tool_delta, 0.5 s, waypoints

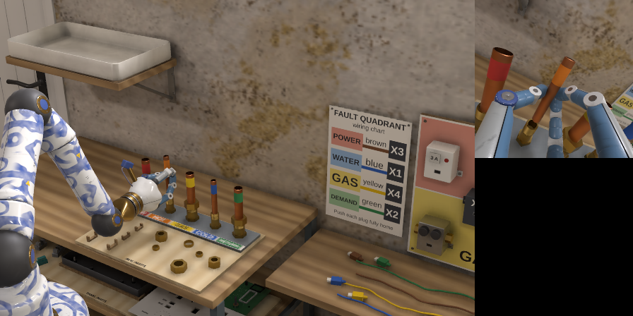R -198 871 1665, 52 -1 85, 85 4 -52, 7, tips 0 -19 146, 8 5 143, -2 5 144. Base. Camera 994, -1 44 90, 100 2 0

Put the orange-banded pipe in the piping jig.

R480501499500500501499t500521489i482489486m519484482 B500500500
